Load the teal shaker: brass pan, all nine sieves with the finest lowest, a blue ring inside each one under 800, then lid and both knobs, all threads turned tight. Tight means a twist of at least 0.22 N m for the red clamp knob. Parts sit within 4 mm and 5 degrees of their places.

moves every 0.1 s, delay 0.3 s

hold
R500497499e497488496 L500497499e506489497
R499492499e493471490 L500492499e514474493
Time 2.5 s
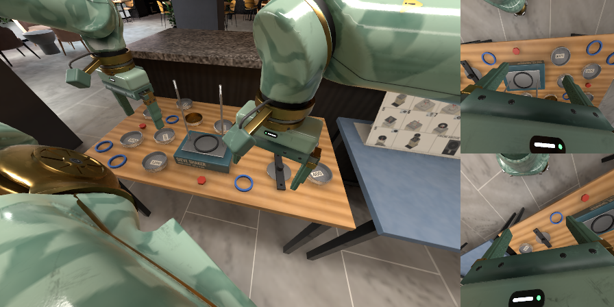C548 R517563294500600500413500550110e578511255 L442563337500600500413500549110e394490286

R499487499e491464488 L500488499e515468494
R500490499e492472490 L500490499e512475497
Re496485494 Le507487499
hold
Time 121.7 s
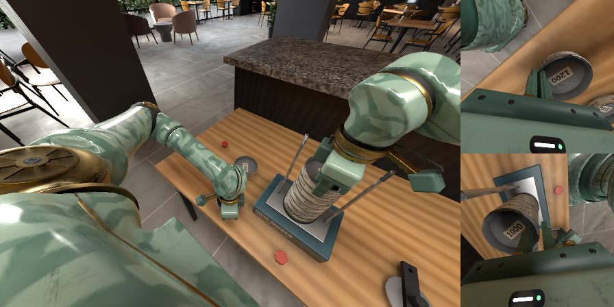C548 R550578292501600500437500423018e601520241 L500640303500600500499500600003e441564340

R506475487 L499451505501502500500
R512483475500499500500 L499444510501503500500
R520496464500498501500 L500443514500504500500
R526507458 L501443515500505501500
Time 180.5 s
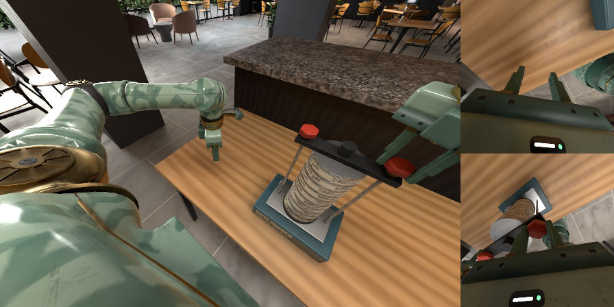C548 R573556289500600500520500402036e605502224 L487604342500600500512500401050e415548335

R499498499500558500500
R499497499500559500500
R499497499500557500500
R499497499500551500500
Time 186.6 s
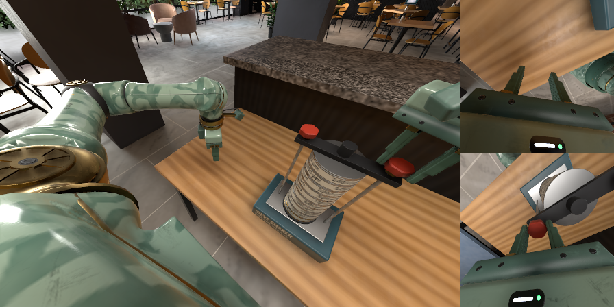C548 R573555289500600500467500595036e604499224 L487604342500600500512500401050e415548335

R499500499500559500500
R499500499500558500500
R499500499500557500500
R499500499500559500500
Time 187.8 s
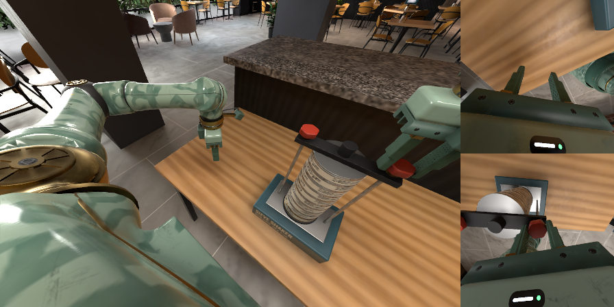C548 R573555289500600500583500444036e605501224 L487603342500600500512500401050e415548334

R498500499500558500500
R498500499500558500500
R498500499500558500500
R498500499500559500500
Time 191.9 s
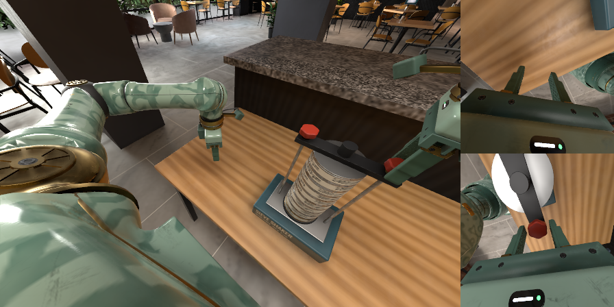C548 R573555289500600500545500589047e604500224 L487604342500600500512500401050e415548335

R500499500500442500500
R500499499500441500500
R500500499500442500500
R500500499500442500500
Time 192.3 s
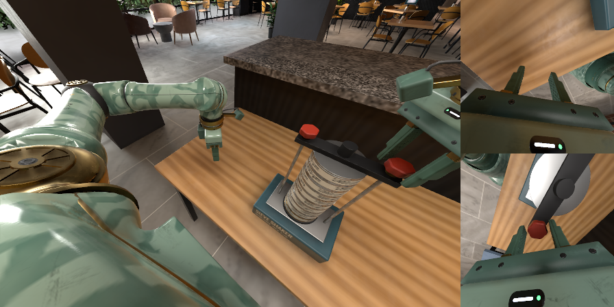C548 R573555289500600500475500597047e604499224 L487604342500600500512500401050e415548335

R500499500500451500500
R500499500500467500500
R500499500500481500500
R499500499
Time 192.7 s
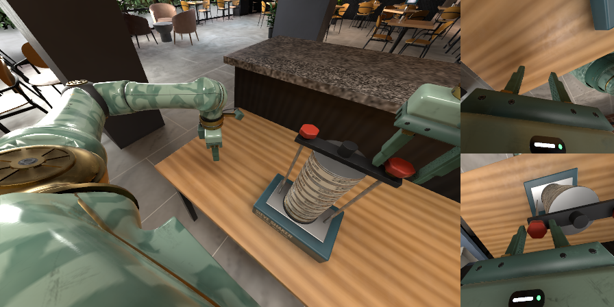C548 R573555289500600500408500540047e604499223 L487604342500600500512500401050e415548335

hold
hold
R500499500500500500477
hold
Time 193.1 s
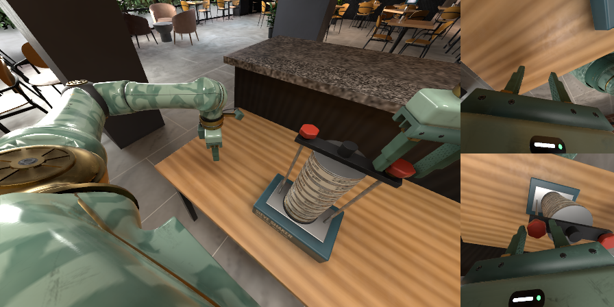C548 R573555289500600500403500524047e604499223 L487604342500600500512500401050e415548335

hold
hold
R499499500500509500500
R499499500500523500500
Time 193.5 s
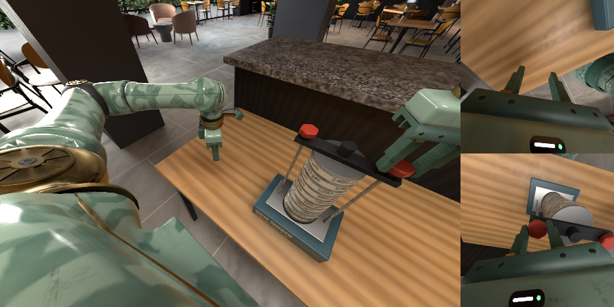C548 R573555289500600500403500524036e604499224 L487604342500600500512500401050e415548335

R499499500500539500500
R499499500500550500500
R499499500500557500500e499498500
R499500500500558500500
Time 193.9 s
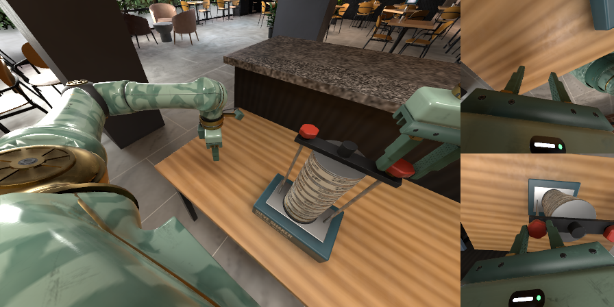C548 R573555289500600500414500551036e604499224 L487604342500600500512500401050e415548335

R499500500500558500500
R499500499500558500500
R499500499500558500500
R499500499500558501500
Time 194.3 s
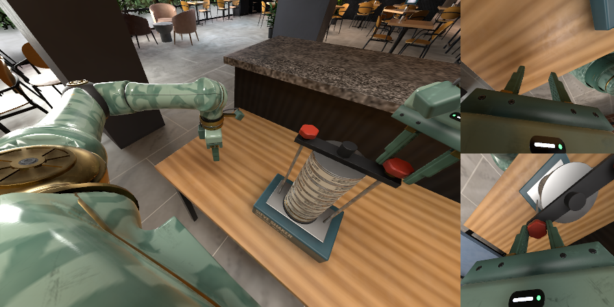C548 R573556289500600500489500599036e604499224 L487604342500600500512500401050e415548335

R499500499500559501500
R499500499500558500500
R499500499500559500500
R499500499500558500500
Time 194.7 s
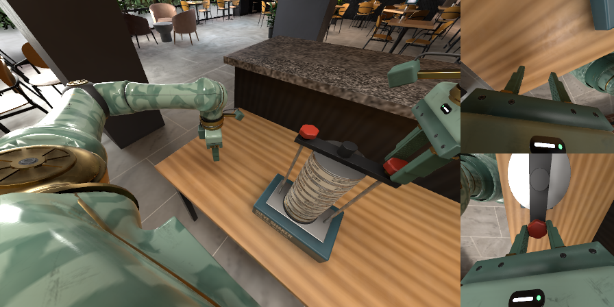C548 R573556289500600500566500575036e604500224 L487604342500600500512500401050e415548335

R499500499500558500500e499498499
R499500498500559500500
R499500498500558500500
R499500498500558500500
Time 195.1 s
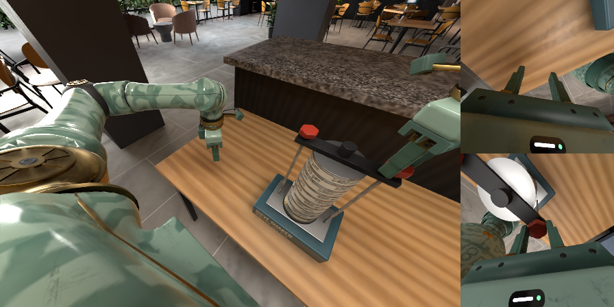C548 R573556290500600500600500501036e604500224 L487604342500600500512500401050e415548335

R499500498500558500500
R498500499500558500500
R498500499500558500500
R498500499500558500500
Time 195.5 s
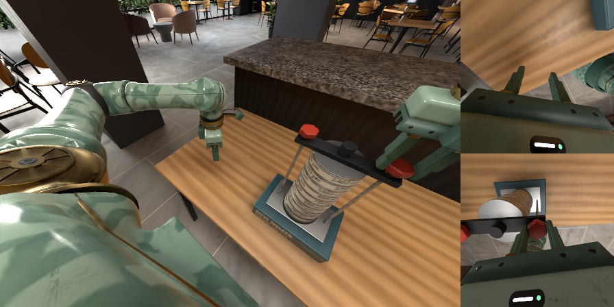C548 R573556289500600500575500434036e604501224 L487604342500600500512500401050e415548334

R498500499500558500500
R498500499500558500500
R498500499500558500500
R498500499500558500500
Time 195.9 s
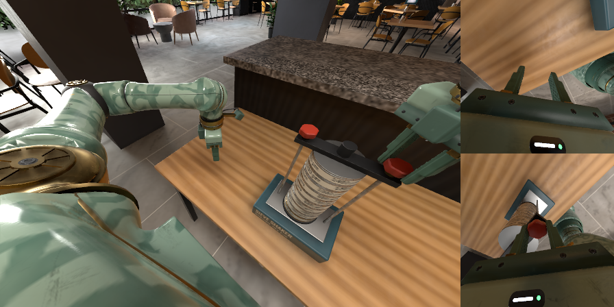C548 R573556289500600500501500400036e605502224 L487604342500600500512500401050e415548335

R498500499500558500500
R498500499500559500500
R498500500500550500500
R498500500500537500500
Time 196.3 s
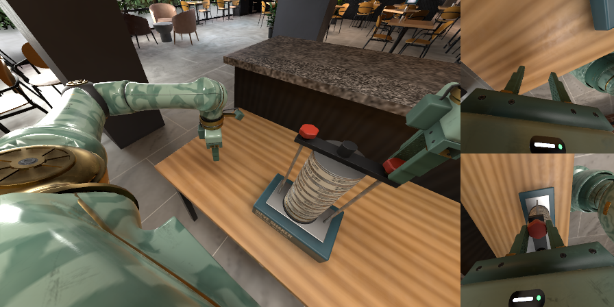C548 R573556289500600500420500439036e606503225 L487604342500600500512500401050e415548335

R498500500500521500500
R499500500500509500500
hold
R499500500500500500500
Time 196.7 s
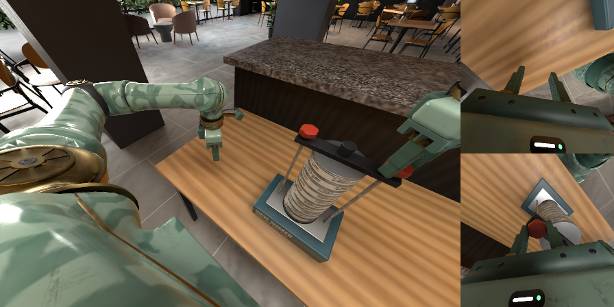C548 R573556289500600500402500481036e606504225 L487604342500600500512500401050e415548335

hold
R499500500500500500511
hold
hold
hold
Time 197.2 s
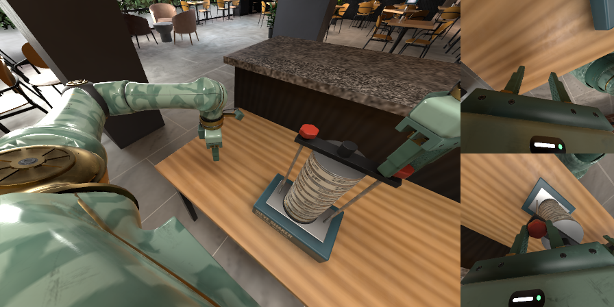C548 R573556289500600500401500483047e606504225 L487604342500600500512500401050e415548335

R500499499500491500500
R500499499500477500500
R499499500500461500500
R499499500500450500500
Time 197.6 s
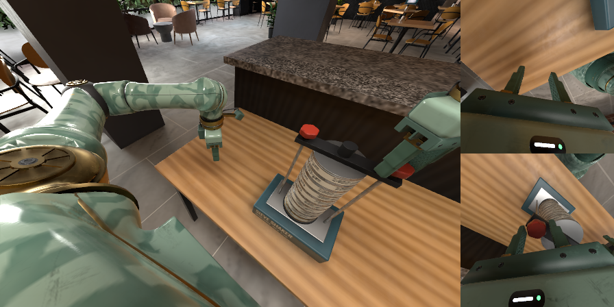C548 R573556289500600500403500475047e606504225 L487604342500600500512500401050e415548335

R500500499500444500500
R500500499500443500500
R500500499500442500500
R500499500501441500500
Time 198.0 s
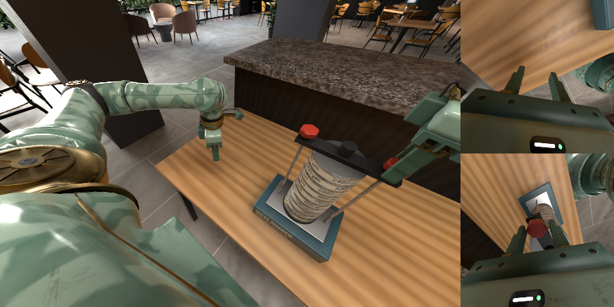C548 R573556289500600499444499417047e606503225 L487604342500600500512500401050e415548335

R500499500501441500500
R500499499500442500500
R500499499500443500500
R500500500500442500500
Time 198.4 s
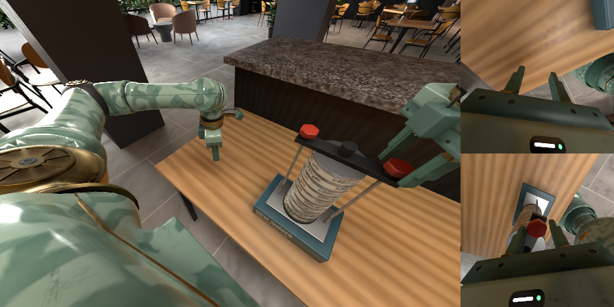C548 R573556289500600500514500401047e605502224 L487604342500600500512500401050e415548335

R500500500500442500500
R499500500500443500500
R499499499501442500500
R499499499501442500500
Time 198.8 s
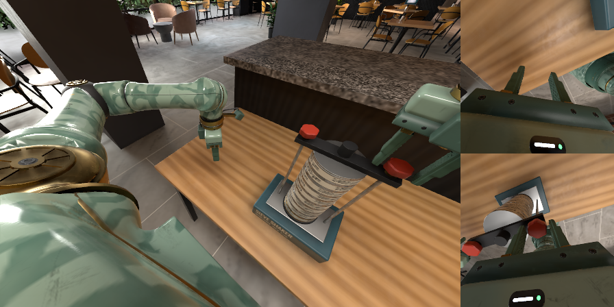C548 R573556289500600500583500444047e605501224 L487604342500600500512500401050e415548335

R500499499500442500500
R500500500500442500500
R500500500500441500500
R500499499500442500500
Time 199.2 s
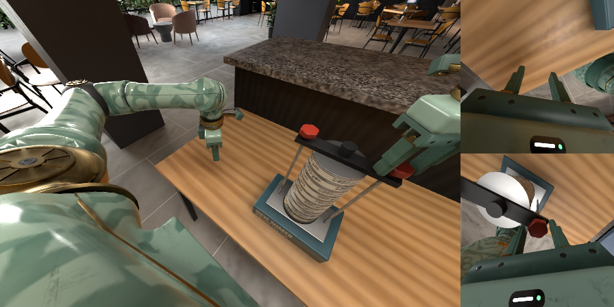C548 R573556289500600500597500523047e605501224 L487604342500600500512500401050e415548335

R500499499500442500500
R500499500500443500500
R500500500500442500500
R499500500500442500500
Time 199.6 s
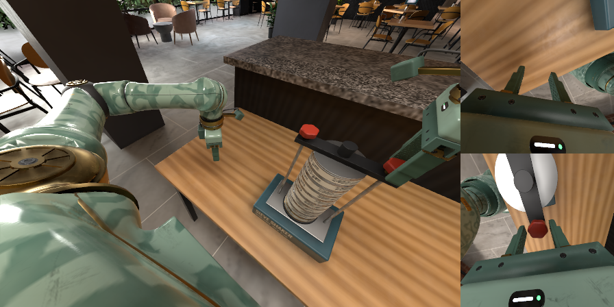C548 R573556289500600500548500588047e604500224 L487604342500600500512500401050e415548335

R499500499500442500500
R500499499500442500500
R500499499500442500500
R500499500500442500500
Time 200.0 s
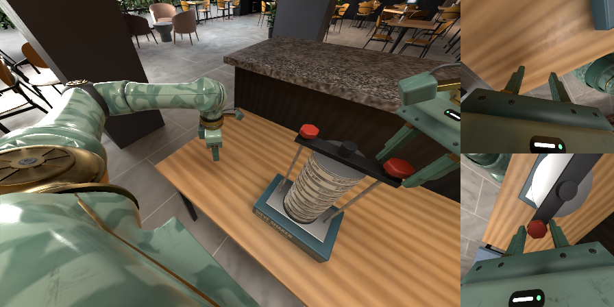C548 R573556289500600500468500595047e604500224 L487604342500600500512500401050e415548335

R500500500500450500500
R500500499500463500500
R500500499500478500500
hold
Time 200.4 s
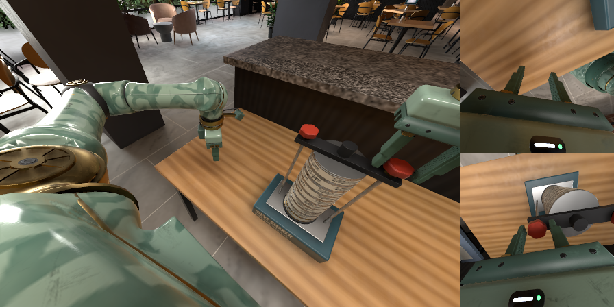C548 R573556289500600500407500537047e604499224 L487604342500600500512500401050e415548335

hold
hold
R499499499500500500477
hold
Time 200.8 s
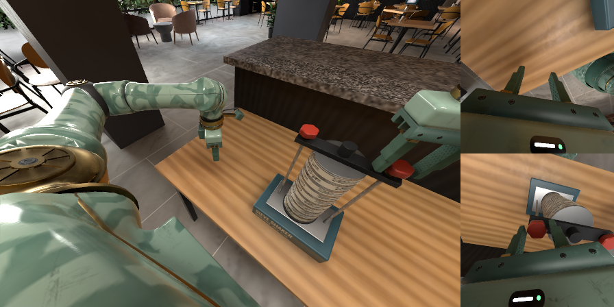C548 R573556289500600500403500524047e604499224 L487604342500600500512500401050e415548335

hold
hold
R499499500500508500500
R499500500500523500500
R499500500500539500500
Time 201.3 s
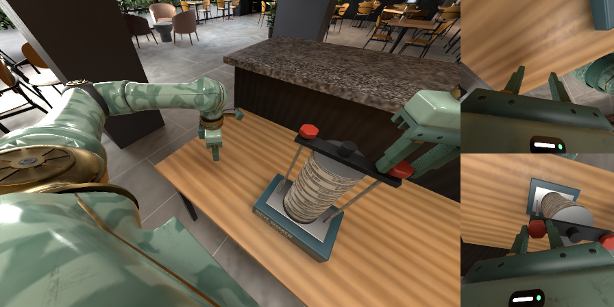C548 R573556289500600500403500524035e604499223 L487604342500600500512500401050e415548335

R499500500500550500500
R499500500500556500500e498497500
R499500500500558500500
R499500500500559500500
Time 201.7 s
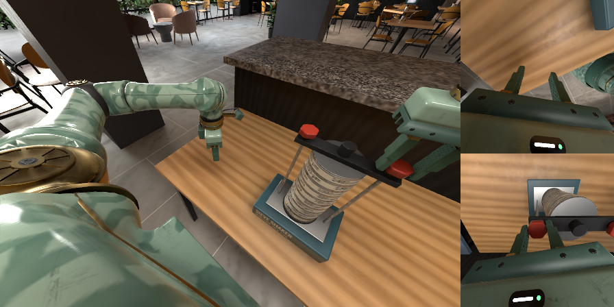C548 R573556289500600500420500560035e604500224 L487604342500600500512500401050e415548335

R499500499500558500500
R500500499500557500500
R500500499500558500500
R500500499500559500500
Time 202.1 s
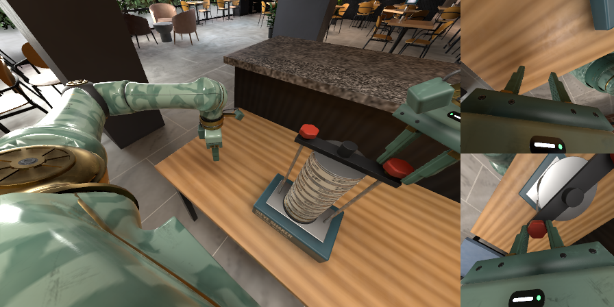C548 R573556289500600500489500599035e604499224 L487604342500600500512500401050e415548335

R499500499500559500500
R499500499500558500500
R499500499500558500500
R499500498500559500500
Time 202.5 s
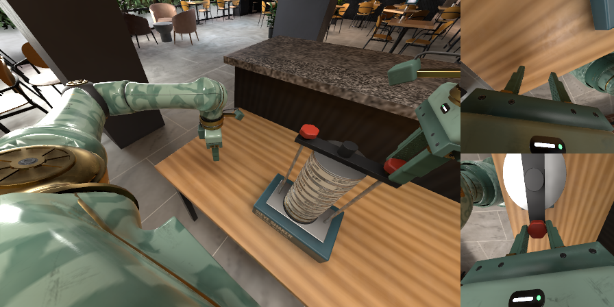C548 R573556289500600500574500567035e604500224 L487604342500600500512500401050e415548335

R499500498500559500500
R499500498500558500500
R499500498500558500500
R499500498500559500500
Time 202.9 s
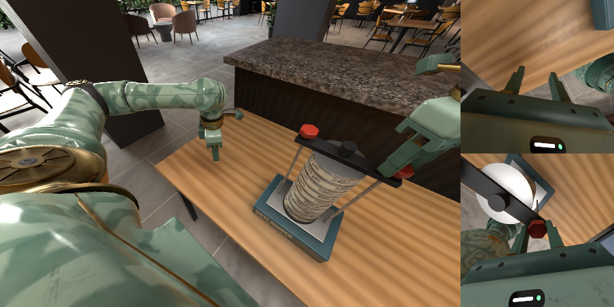C548 R573556289500600500600500490035e604500224 L487604342500600500512500401050e415548334

R498500498500558500500
R498500498500558500500
R498500499500559500500
R498500499500559500500
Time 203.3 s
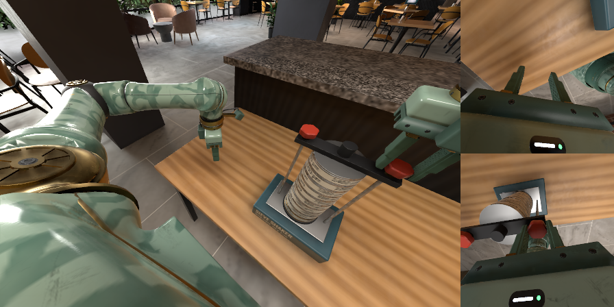C548 R573556289500600500560500420035e605501224 L487604342500600500512500401050e415548334

R498500499500558500500e500500500
R498500499500558500500
R498500499500558500500
R498500499500558500500
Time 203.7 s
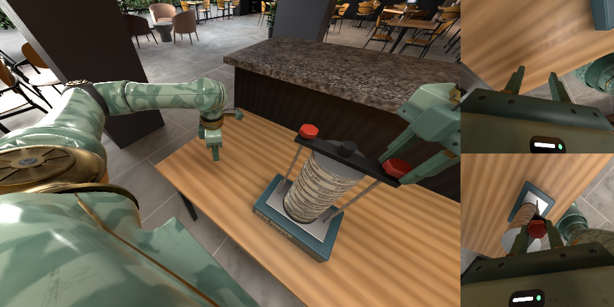C548 R573556289500600500481500402035e605502225 L487604342500600500512500401050e415548335

R498500499500558500500
R498500500500551500500
R498500500500536500500
R498500500500522500500
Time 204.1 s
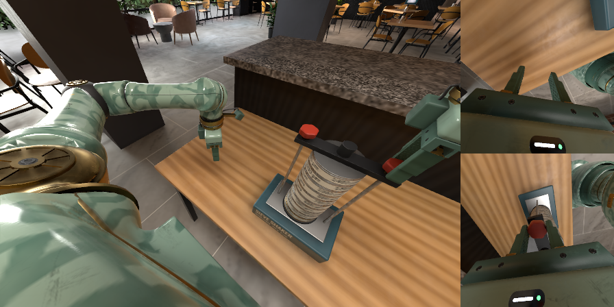C548 R573556289500600500420500440035e606503225 L487604342500600500512500401050e415548335

hold
hold
hold
R499500500500500500512
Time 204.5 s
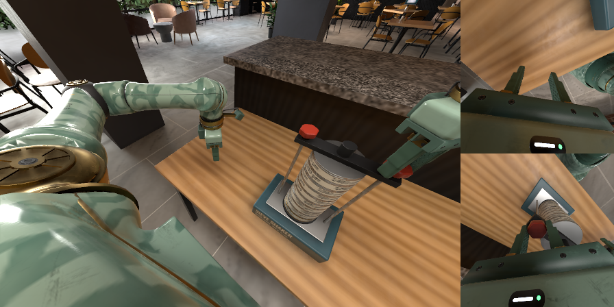C548 R573556289500600500401500483035e606504225 L487604342500600500512500401050e415548335

hold
hold
hold
R500499499500493500500
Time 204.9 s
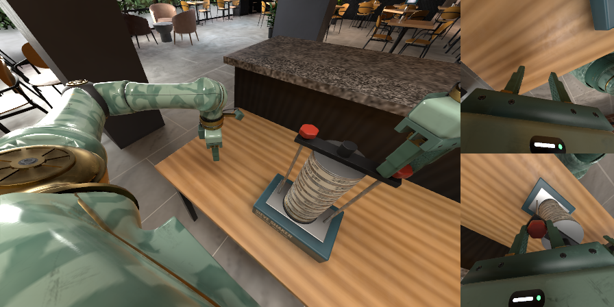C548 R573556289500600500401500483047e606504225 L487604342500600500512500401050e415548335

R499499499500481500500
R499499500500467500500
R500500500501453500500
R500500500501445500500
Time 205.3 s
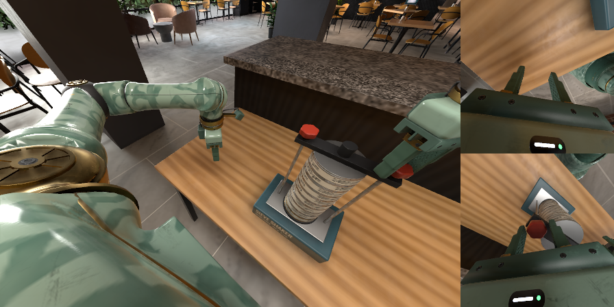C548 R573556289500600499403500476047e606504225 L487604342500600500512500401050e415548335

R500500499500441500500
R500499499500442499500
R500499499500443500500
R500499499500443500500
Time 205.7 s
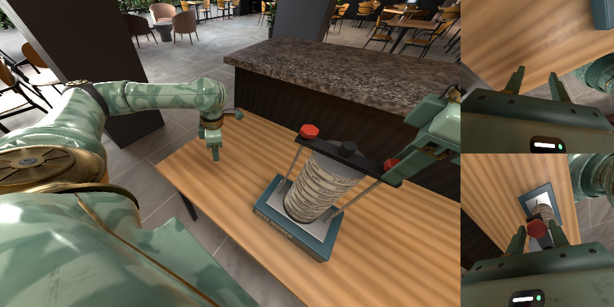C548 R573556289500600500449500414047e606503225 L487604342500600500512500401050e415548335

R500499500500441500500
R500500500500442500500
R500500500500443500500
R500500500501442500500
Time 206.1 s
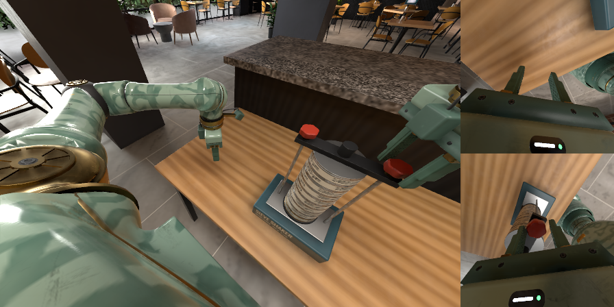C548 R573556289500600500529500404047e605502224 L487604342500600500512500401050e415548335

R499499499501442500500
R499499499500441500500
R500499499500441500500
R500500500500443500500
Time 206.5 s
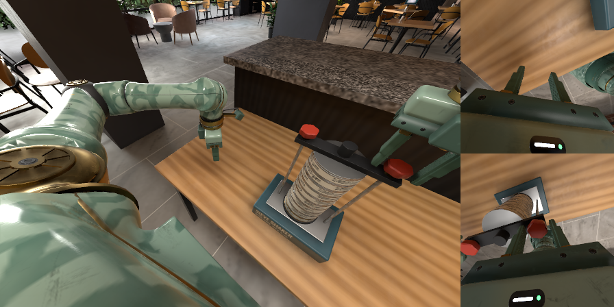C548 R573556289500600500585500447047e605501224 L487604342500600500512500401050e415548335

R500500500500442500500
R500499500500442500500
R500499499500442500500
R499499499500443500500
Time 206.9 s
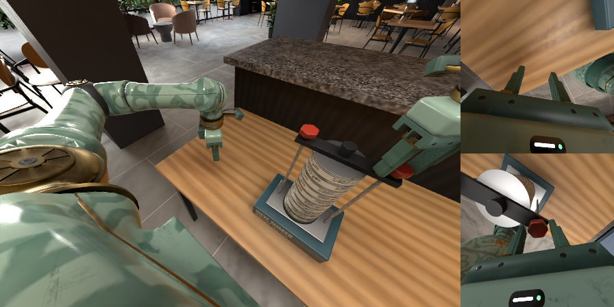C548 R573556289500600500596500528047e605501224 L487604342500600500512500401050e415548335

R499500499500442500500
R500500500500441500500
R500500500500442500500
R500499499500442500500
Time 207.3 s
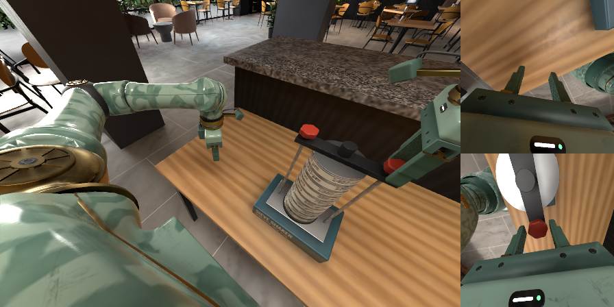C548 R573556289500600500535500594047e604500224 L487604342500600500512500401050e415548335

R499499499500443500500
R500499499500453500500
R500500500500472500500
R500500500500488500500
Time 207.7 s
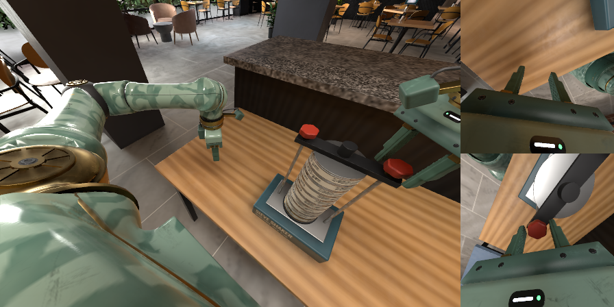C548 R573556289500600500463500593047e604500224 L487604342500600500512500401050e415548335

hold
hold
R500499499500500500477
hold
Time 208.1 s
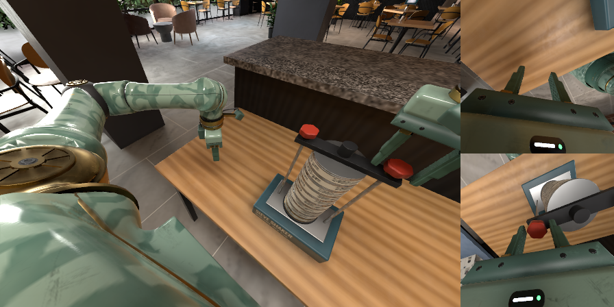C548 R573556289500600500432500573047e604500224 L487604342500600500512500401050e415548335

hold
hold
R499500500500502500500
R499500500500513500500
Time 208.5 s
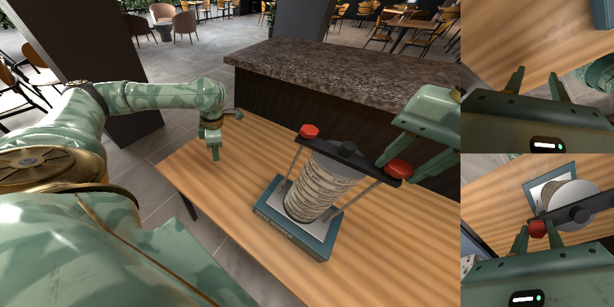C548 R573556289500600500432500573035e604500224 L487604342500600500512500401050e415548335

R499500500500526500500
R499500500500541500500
R499500499500551500500
R499500499500557500500e500499499
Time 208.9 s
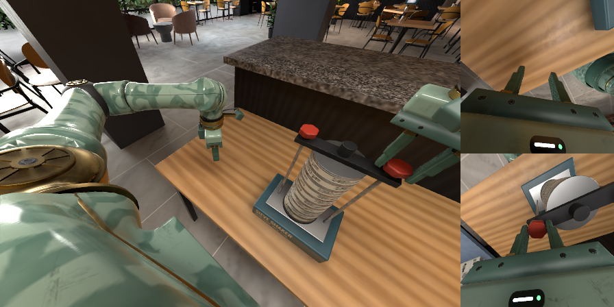C548 R573556289500600500452500588035e604500224 L487604342500600500512500401050e415548335

R500500499500558500500
R499500499500558500500
R499500499500559500500
R499500499500558500500
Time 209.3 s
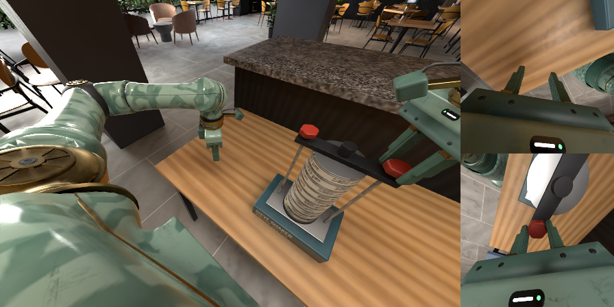C548 R573556289500600500520500598035e604500224 L487604342500600500512500401050e415548335

R499500499500559500500
R499500499500558500500
R499500499500558500500
R499500498500559500500
